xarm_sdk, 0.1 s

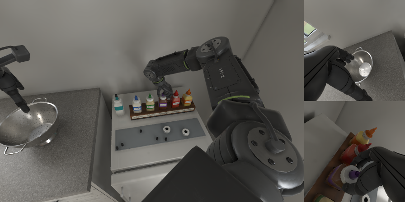R 486 -475 136, 10 14 -98, -59 -79 -18, 38, tips 13 14 105, 21 65 105, 5 65 105, -9 35 47, -18 35 42. L 510 32 447, 0 0 -100, -100 0 0, 81, tips 13 10 103, 18 -89 104, 3 -90 105, -11 -90 102, -24 -88 86. Base. Head -42 47. Camera 114 -55 691, 51 -45 -73, -67 -75 0
right.set_servo_cartesian([485.7, -474.8, 135.7, -169.9, 0.3, -36.9])
right.set_gripper_position(401)
right.move_thumb(13.5, 14.2, 104.6)
right.move_index(20.8, 65.2, 105.4)
right.move_middle(5.2, 64.6, 105.3)
right.move_ring(-8.8, 35.0, 47.0)
right.move_little(-18.4, 35.4, 42.5)
left.set_servo_cartesian([510.2, 31.7, 447.4, 179.9, 0.1, -89.9])
left.set_gripper_position(850)
left.move_thumb(12.7, 10.3, 103.3)
left.move_index(17.7, -89.0, 104.3)
left.move_middle(3.3, -89.5, 105.3)
left.move_ring(-10.5, -90.1, 102.1)
left.move_little(-23.7, -87.9, 85.7)
base.move(0.0, 0.0, 0.0)
head.move(-41.7, 46.9)

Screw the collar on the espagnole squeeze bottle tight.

right.set_servo_cartesian([485.8, -475.4, 135.5, -170.0, -0.1, -4.4])
right.set_gripper_position(466)
right.move_thumb(13.5, 10.2, 104.6)
right.move_index(20.8, 68.2, 105.4)
right.move_middle(5.2, 68.5, 105.3)
right.move_ring(-9.0, 35.2, 46.8)
right.move_little(-18.0, 35.4, 42.4)
left.set_servo_cartesian([510.1, 31.5, 447.5, 179.8, 0.1, -89.9])
base.move(0.1, 0.0, 0.0)
head.move(-41.6, 46.8)
